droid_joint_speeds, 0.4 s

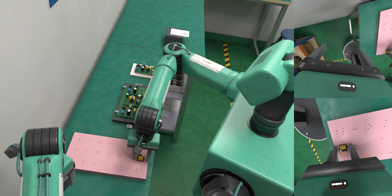R joints 85 19 -96 123 -99 86 -9, 382 2 30, 0 0 -100, 91 41 0, 39. L joints 110 75 -91 122 105 -103 49, 439 376 223, 0 0 -100, 0 -100 0, 110. Torso joints 544. Camera 109 632 915, 31 -69 -65, -86 -49 11

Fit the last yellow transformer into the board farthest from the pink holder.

[0.00, 0.00, 0.00, 0.00, 0.00, 0.00, 0.00, 1.00, 0.00, 0.00, 0.00, 0.00, 0.00, 0.00, 0.00, 0.00, 0.000]
